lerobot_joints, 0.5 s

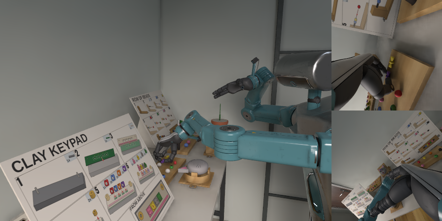R joints 96 52 -16 144 79 -86 149, 478 -127 312, 30 95 -12, 86 -32 -39, 96, tips 15 -12 123, 21 106 124, 4 106 125. L joints 111 -5 -87 60 40 -86 39, 727 -3 15, 16 50 -85, -96 29 0, 5, tips 17 -33 106, 18 -61 108, 6 -44 74. Torso joints 62. Camera 451 915 408, 27 -95 -18, -96 -27 0
{"right_j1.pos": 96.1, "right_j2.pos": 52.2, "right_j3.pos": -16.4, "right_j4.pos": 143.9, "right_j5.pos": 78.6, "right_j6.pos": -86.0, "right_j7.pos": 149.4, "right_grip.pos": 100, "right_thumb_x.pos": 15.0, "right_thumb_y.pos": -12.0, "right_thumb_z.pos": 123.1, "right_index_x.pos": 21.2, "right_index_y.pos": 105.6, "right_index_z.pos": 124.3, "right_middle_x.pos": 4.0, "right_middle_y.pos": 106.3, "right_middle_z.pos": 125.3, "left_j1.pos": 110.9, "left_j2.pos": -5.2, "left_j3.pos": -87.3, "left_j4.pos": 60.3, "left_j5.pos": 39.5, "left_j6.pos": -85.7, "left_j7.pos": 38.9, "left_grip.pos": 5, "left_thumb_x.pos": 17.4, "left_thumb_y.pos": -32.8, "left_thumb_z.pos": 106.2, "left_index_x.pos": 18.1, "left_index_y.pos": -61.1, "left_index_z.pos": 108.3, "left_middle_x.pos": 6.2, "left_middle_y.pos": -43.7, "left_middle_z.pos": 74.0, "t1.pos": 62.0}

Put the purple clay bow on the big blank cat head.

{"right_j1.pos": 96.1, "right_j2.pos": 52.2, "right_j3.pos": -16.4, "right_j4.pos": 143.9, "right_j5.pos": 78.6, "right_j6.pos": -86.0, "right_j7.pos": 149.4, "right_grip.pos": 100, "right_thumb_x.pos": 15.0, "right_thumb_y.pos": -12.0, "right_thumb_z.pos": 123.1, "right_index_x.pos": 21.2, "right_index_y.pos": 105.6, "right_index_z.pos": 124.3, "right_middle_x.pos": 4.0, "right_middle_y.pos": 106.3, "right_middle_z.pos": 125.3, "left_j1.pos": 110.9, "left_j2.pos": -5.2, "left_j3.pos": -87.3, "left_j4.pos": 60.3, "left_j5.pos": 39.5, "left_j6.pos": -85.8, "left_j7.pos": 39.0, "left_grip.pos": 0, "left_thumb_x.pos": 17.4, "left_thumb_y.pos": -35.2, "left_thumb_z.pos": 106.3, "left_index_x.pos": 18.1, "left_index_y.pos": -55.1, "left_index_z.pos": 107.3, "left_middle_x.pos": 6.2, "left_middle_y.pos": -43.1, "left_middle_z.pos": 74.9, "t1.pos": 62.0}
